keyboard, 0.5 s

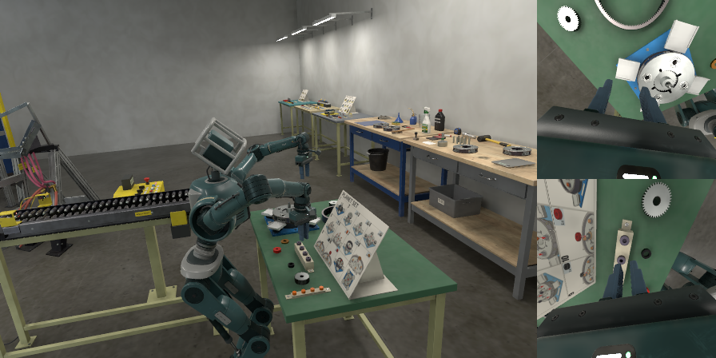R 96 683 1372, 0 100 0, -83 0 -55, 14. L 158 581 1917, 1 100 -1, -57 0 -82, 47. Base. Camera 819, -2 29 96, 100 8 0

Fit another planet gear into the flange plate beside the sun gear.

B 3 -46 -16.0
